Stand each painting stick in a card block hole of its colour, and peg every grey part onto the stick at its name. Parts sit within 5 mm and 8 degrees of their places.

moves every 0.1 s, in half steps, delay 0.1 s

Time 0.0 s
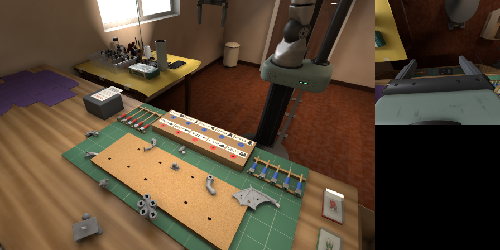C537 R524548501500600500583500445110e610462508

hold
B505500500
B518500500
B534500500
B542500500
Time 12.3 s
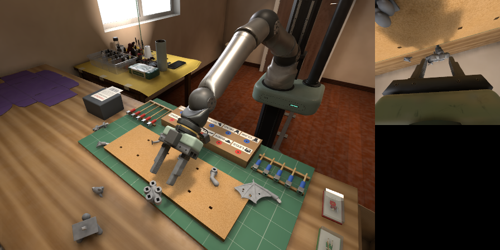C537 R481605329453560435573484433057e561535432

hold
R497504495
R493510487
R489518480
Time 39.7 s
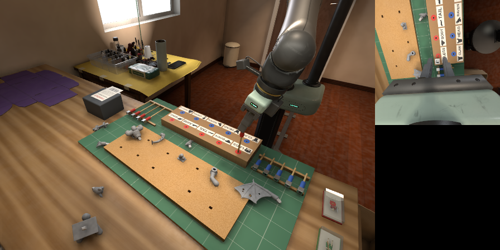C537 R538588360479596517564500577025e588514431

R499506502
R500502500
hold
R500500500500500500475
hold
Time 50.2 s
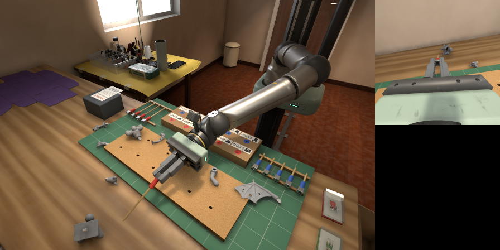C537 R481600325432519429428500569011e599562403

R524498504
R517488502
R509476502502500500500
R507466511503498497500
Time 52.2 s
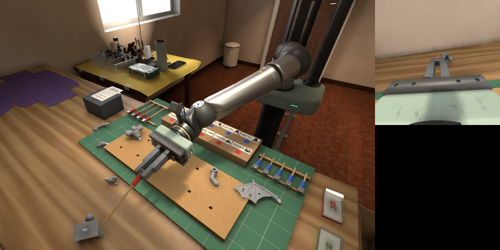C537 R469592319436520426424500565011e585557408

R452526465491502506500
R470532479
R487528489497500503500
R496524499
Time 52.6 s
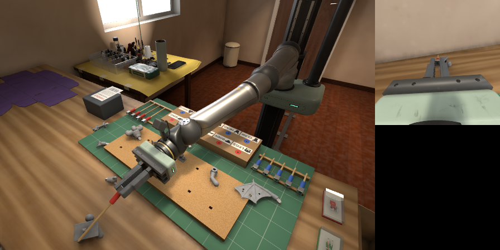C537 R460598313435514426425500566011e567575415

R501516504
R498510509
R498504517
R500500523
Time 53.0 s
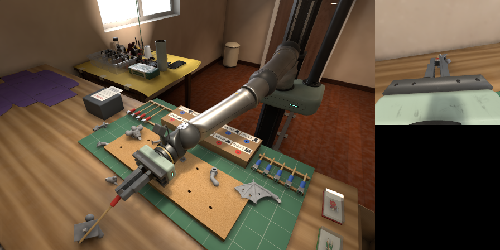C537 R460602314435514425425500566011e566579415

R501498527
R498500532
R498500532
R498500532
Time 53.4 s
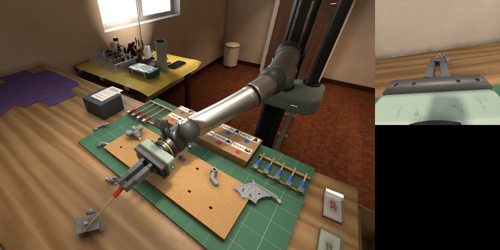C537 R459601321435513425425500566011e572575412

R498502532502502500500
R498502532
R499500529
R497500530
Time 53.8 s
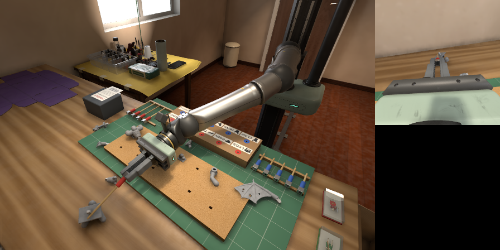C537 R459601328434514426425500566011e576572410

R499500529
R499500529
R498500532e506480500
R498500532e504480501
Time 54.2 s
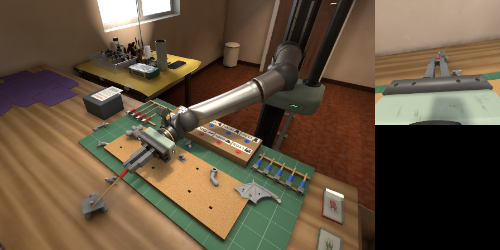C537 R459601334434514426425500566011e579570409

R498500532e504488499
R499500529
R497500530
R498498525
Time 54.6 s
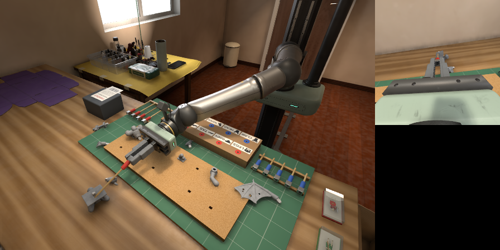C537 R459601341434514426425500566011e580566408

R499492519
R501482510
R508472508501502498500
R517464512505504495500
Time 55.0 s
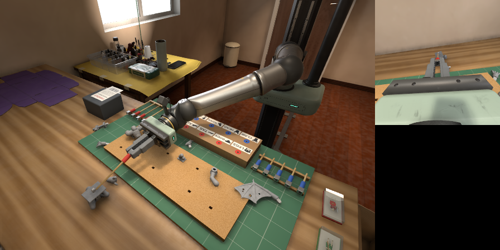C537 R459598345434514426425500566011e581564409

R530464519510508491500
R539470525514510488500
R535480524512510489500
R521488517508508492500
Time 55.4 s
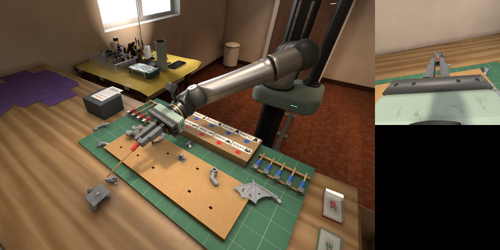C537 R466591349431524431429500571011e589552408

R510496508
hold
hold
R485504498502504501500
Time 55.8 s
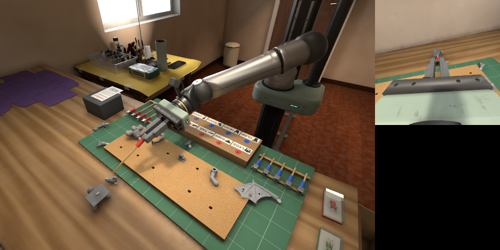C537 R468590351430528434431500573011e593546409

R466506494503506503500
R441512486503506503500
R423516482505502503500
R420518479502488501500
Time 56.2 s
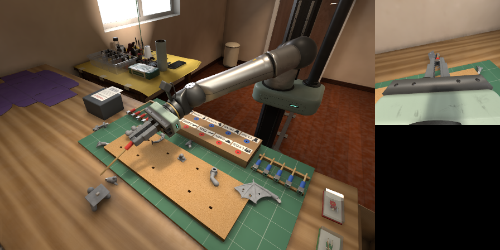C537 R458592349427528437434497575011e587550410

R428516477500476500500
R441514480496468499500
R456512482495466497500
R468516487495470497500
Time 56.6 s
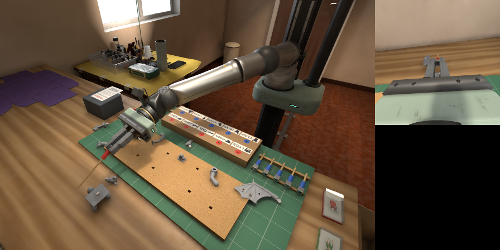C537 R444596344440528425422497562011e564560419

R480522493495476497500
R491528496497486497500
R497530497498494499500
R501524496
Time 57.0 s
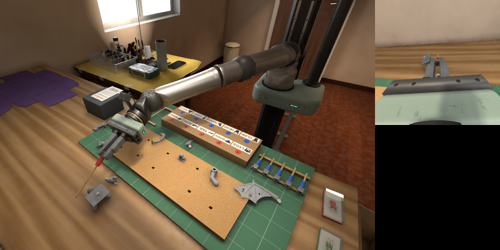C537 R440601343452527417414500550011e549571430

R501518498
R509508496
R514502490
R519498485
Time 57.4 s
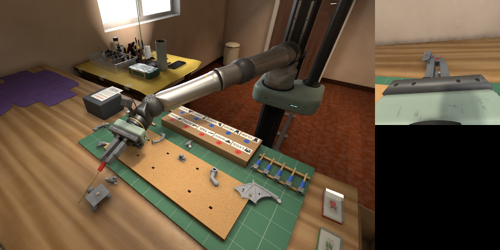C537 R441604342452526416413500550011e549574430

R525502483
R527500483
R526498481
R524500481
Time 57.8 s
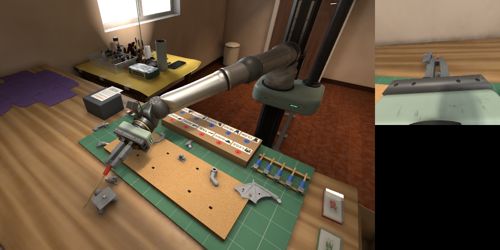C537 R446604338452526416413500550011e554571426

R524502481
R524500481
R524498481
R526500481
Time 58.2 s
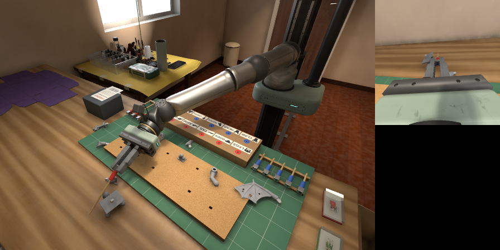C537 R451604334452526416413500550011e558569422

R525502483
R525500483
R524500481
R526500481
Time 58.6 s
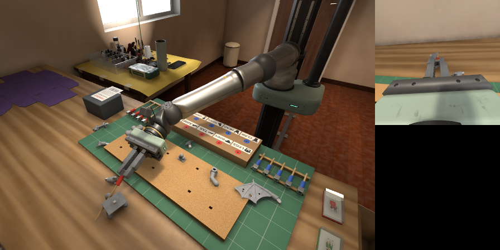C537 R457604330452526416413500550011e563566418

R526500481
R524498481
R524500481
R525500483
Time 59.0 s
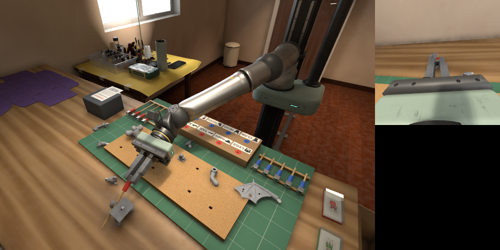C537 R462604326452526416413500550011e568565416

R525500483
R517494487
R510486491
R505470497
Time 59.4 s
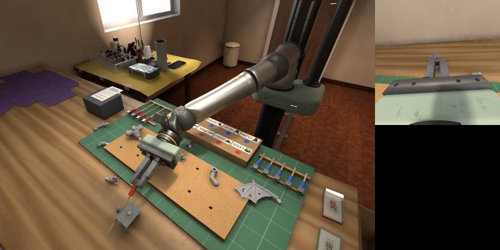C537 R467603322452526416413500550011e571564413

R502458500502500500500
R510452499504502499500
R524456498503504497500
R546466495507508496500
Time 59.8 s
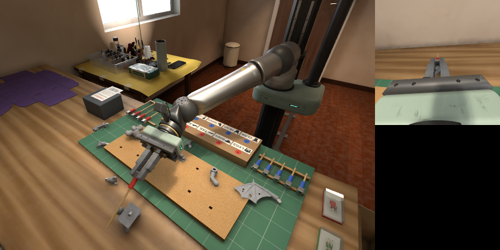C537 R469594322451528417414500551011e574558413

R560478491511512493500
R567482489513512493500
R560486491511512493500
R544492495507508494500
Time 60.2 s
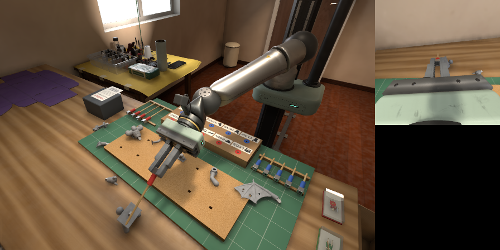C537 R482589320446536424418500557011e586547411

R528496497505504497500
R512498497
hold
hold
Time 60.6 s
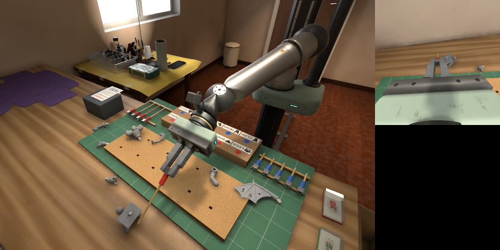C537 R487588319445540427420500560011e592542411

hold
R500494500
R500484502500502500500
R503472503500504498500
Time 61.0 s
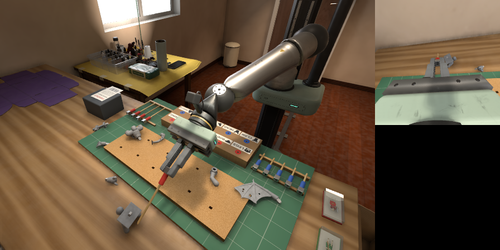C537 R487587319445540427420500560011e592542411

R505464505497508497500
R511468512493516498500
R519478518490524494500e548480496
R524486523488530493500e555480496
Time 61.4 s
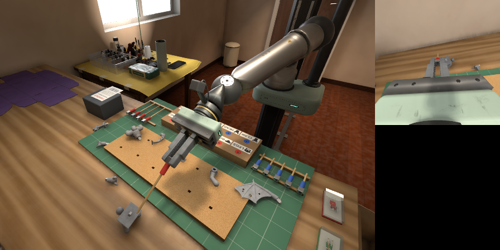C537 R489581321439539431426504567011e595537412

R525492527488534493500
R526494529488536493500
R528492530490536492500
R528492530490534492500
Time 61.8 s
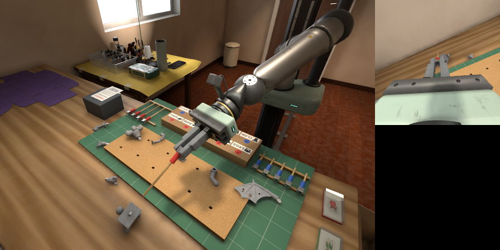C537 R495579327425537444446515583011e607532412

R530494529490534492500
R531496531492536492500
R531494531493534489500
R531494531493534487500
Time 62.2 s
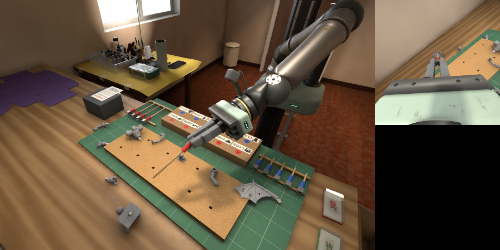C537 R501577334415538463471524592011e613527415

R533496531494534485500
R535498530496532483500
R533496531495530481500
R533498531497530478500
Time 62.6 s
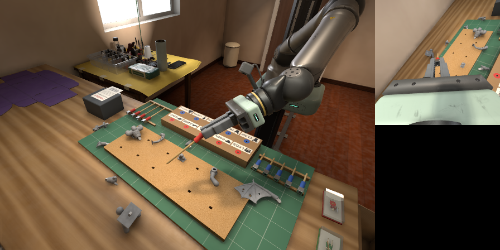C537 R509576341414547482497531595011e613521418

R532498529498528476500
R534498529497526474500
R534498527497526474500
R535500526499524471500
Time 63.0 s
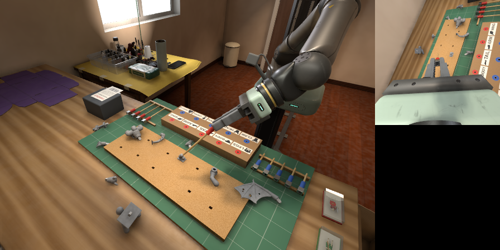C537 R516576348422562498523531592011e610517422

R535500524498520469500
R535498524498518468500
R533500525500518467500
R533500523499516465500
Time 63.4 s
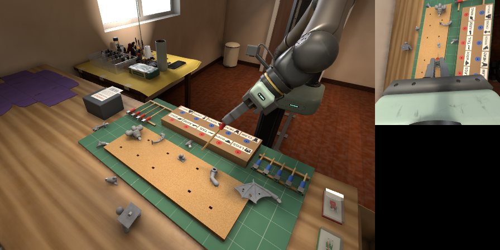C537 R524576353439579508543524587011e606515425

R535498522499512465500
R535498522499510465500
R534500520499510465500
R531500517497508466500
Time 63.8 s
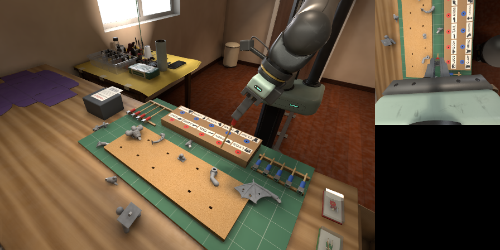C537 R532575358463592513556511582011e600513428

R529502515498506468500
R521512511498504478500
R512522507499502488500
R507520502500502494500
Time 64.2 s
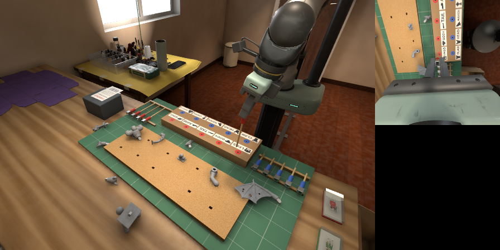C537 R537577361482598512561501580011e595512430

R500514500
R500508500
hold
R500500500
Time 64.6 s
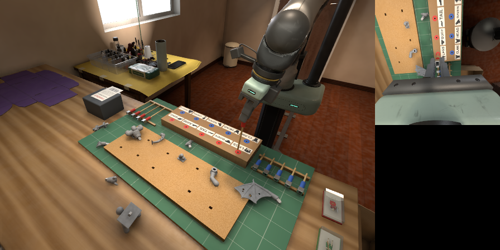C537 R538580361485598513561500579011e594513430

hold
hold
R502502500498500500500
R503504497498500499500
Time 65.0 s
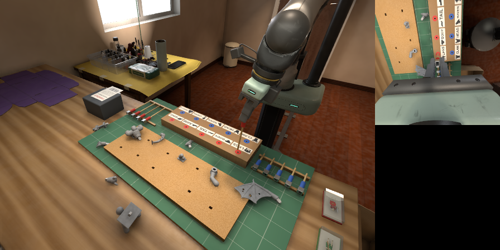C537 R538580361484598512561500579011e594513430

R502508500
R500512500
R500512500
R500510500
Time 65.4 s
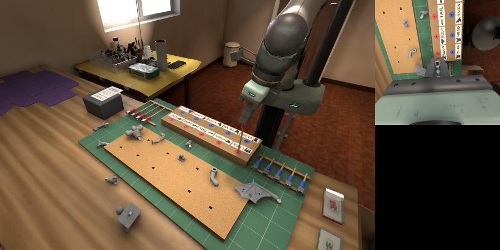C537 R538582361485598511561500579011e594512430

R500510500
R500512500
R500512500
R500510500
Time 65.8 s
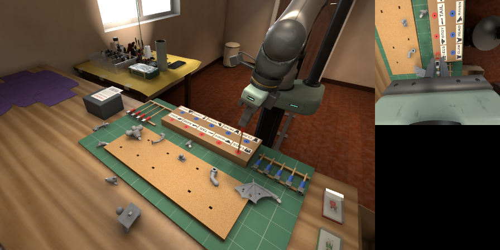C537 R538584361485598512561500579011e594513430

R500510500
R500512500
R500512500500498500500
R500510500
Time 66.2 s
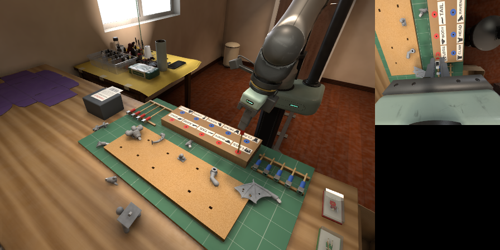C537 R538587361485598511561500579011e594513429

R500508500
hold
hold
R500500500500500500514
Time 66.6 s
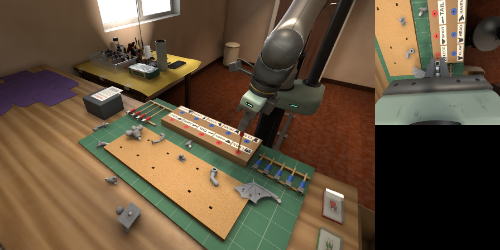C537 R538588361485598511561500580011e594513429

hold
hold
hold
hold
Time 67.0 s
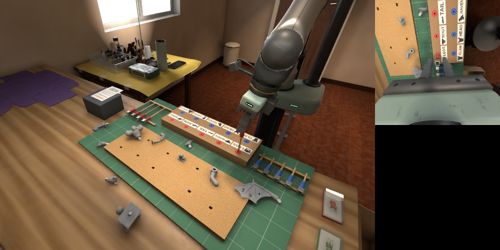C537 R538588361485598511561500580025e594513429

R500496500
R501490498
R503478497
R505468497
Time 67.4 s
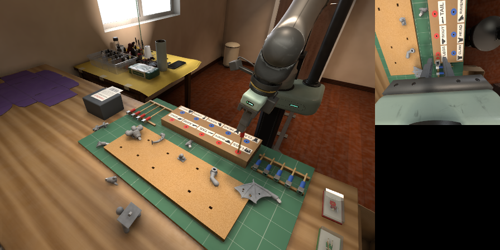C537 R538587360485598511561500580025e594513429

R505470497
R503478497
R502488500
hold
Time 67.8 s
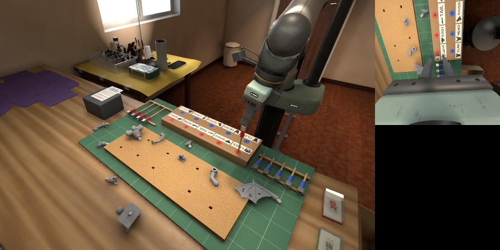C537 R539581360485598511561500580025e594512430

hold
R495502495499496502522
R485502491500490506500
R474502486499482511500e506506492
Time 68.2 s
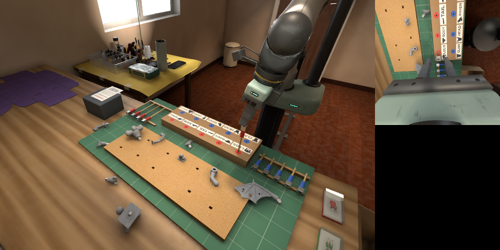C537 R538581359483598510559501581046e594512430

R464504480498476515500
R459504477497472519500
R455508476497470521500
R455508476499470521500
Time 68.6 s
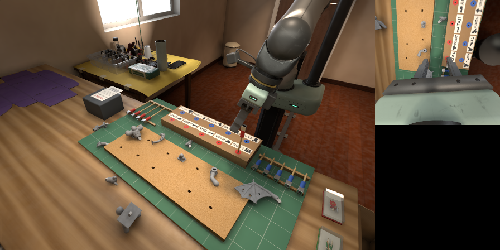C537 R530582355470595505542509590047e595514428

R454510474499470521500
R452512475499470521500
R452512475499470521500
R452514473502470522500
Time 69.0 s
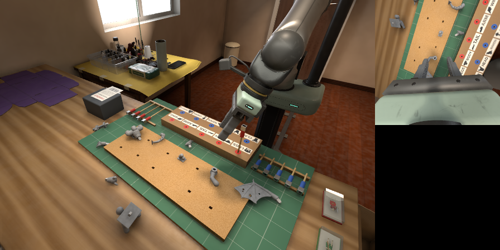C537 R520584349455589496518514597047e594515427

R453516471502470522500
R453516471501470520500
R451516471501472520500
R453520471501472520500
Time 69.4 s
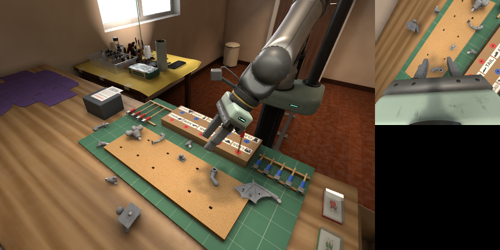C537 R509587343444581486493513599047e592519425

R453520471501470520500
R452522473502470522500
R455522470502470522500
R455524470501470520500
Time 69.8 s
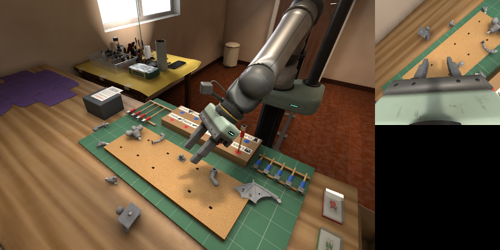C537 R499592337436572473470508595047e588524423

R454522472501470520500
R458526472499470521500
R460524471499470521500
R460524471500470523500
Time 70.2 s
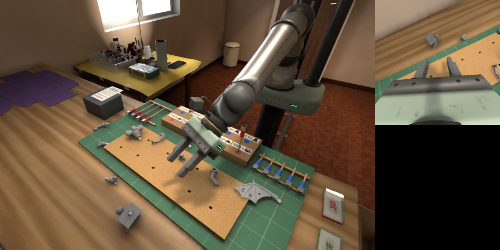C537 R489598330433562459448501585047e583530421

R460526473500470523500
R463528474500472523500
R461526475498472523500
R462526472498474523500
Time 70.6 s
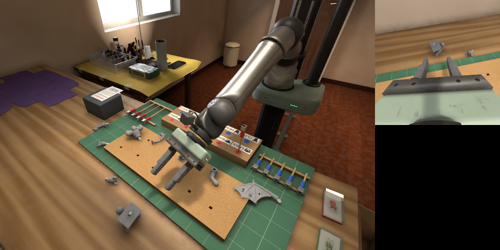C537 R480603324434550444431490572047e577539419

R461528475498476523500
R468528473499480521500
R473522476498486515500
R479514481498492509500
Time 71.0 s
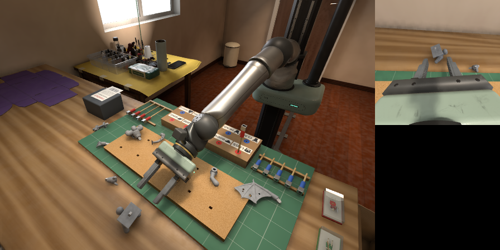C537 R473609319437540433423479560047e572552416

R487508489
R495502495
hold
R498500500
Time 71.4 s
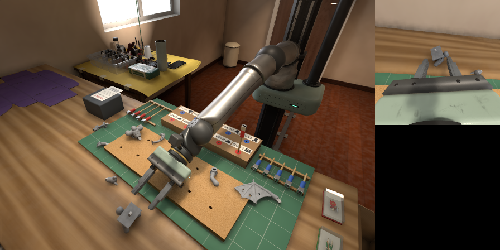C537 R470611316438538431422477558047e568559417

hold
hold
R500498498501498504500
R497498495504494509500
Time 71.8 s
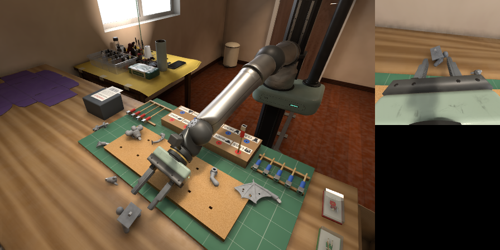C537 R470611317438538431422477558047e568559417

R496498491505492513500
R491498490506492515500
R494504483507492511500
R488506485504496507500
